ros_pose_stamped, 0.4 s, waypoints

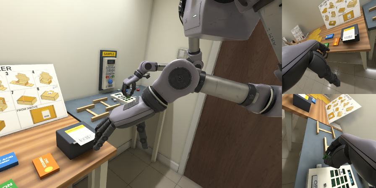R 310 -318 97, 0 0 -100, 90 43 0, 14, tips 15 32 124, 22 61 126, 5 61 125, -12 41 58, -27 38 53. L 260 300 188, 0 0 -100, -100 0 0, 96, tips 15 12 123, 26 -105 124, 5 -106 125, -16 -106 122, -40 -102 103. Base. Camera 233 633 443, -1 -95 -32, -99 -4 13
right_pose: {position: {x: 0.3103, y: -0.3181, z: 0.0970}, orientation: {x: -0.535, y: -0.845, z: 0.000, w: 0.003}}
right_gripper: {position: 0.0141}
right_thumb: {thumb_x: 0.0147, thumb_y: 0.0319, thumb_z: 0.1244}
right_index: {index_x: 0.0217, index_y: 0.0614, index_z: 0.1257}
right_middle: {middle_x: 0.0050, middle_y: 0.0607, middle_z: 0.1254}
right_ring: {ring_x: -0.0115, ring_y: 0.0408, ring_z: 0.0582}
right_little: {little_x: -0.0274, little_y: 0.0384, little_z: 0.0525}
left_pose: {position: {x: 0.2597, y: 0.2998, z: 0.1879}, orientation: {x: 0.707, y: -0.707, z: 0.000, w: 0.000}}
left_gripper: {position: 0.0960}
left_thumb: {thumb_x: 0.0150, thumb_y: 0.0120, thumb_z: 0.1231}
left_index: {index_x: 0.0259, index_y: -0.1054, index_z: 0.1244}
left_middle: {middle_x: 0.0050, middle_y: -0.1062, middle_z: 0.1253}
left_ring: {ring_x: -0.0161, ring_y: -0.1063, ring_z: 0.1217}
left_little: {little_x: -0.0397, little_y: -0.1020, little_z: 0.1032}
base: {forward: 0.0000, left: 0.0000, turn_left: 0.000}

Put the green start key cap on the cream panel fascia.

right_pose: {position: {x: 0.3163, y: -0.3286, z: 0.0946}, orientation: {x: -0.637, y: -0.771, z: 0.001, w: 0.001}}
right_gripper: {position: 0.0001}
right_thumb: {thumb_x: 0.0161, thumb_y: 0.0391, thumb_z: 0.1228}
right_index: {index_x: 0.0218, index_y: 0.0570, index_z: 0.1245}
right_middle: {middle_x: 0.0050, middle_y: 0.0569, middle_z: 0.1243}
right_ring: {ring_x: -0.0115, ring_y: 0.0416, ring_z: 0.0574}
right_little: {little_x: -0.0272, little_y: 0.0389, little_z: 0.0521}
left_pose: {position: {x: 0.2600, y: 0.2999, z: 0.1880}, orientation: {x: 0.707, y: -0.707, z: 0.000, w: 0.000}}
base: {forward: 0.0001, left: 0.0000, turn_left: 0.000}
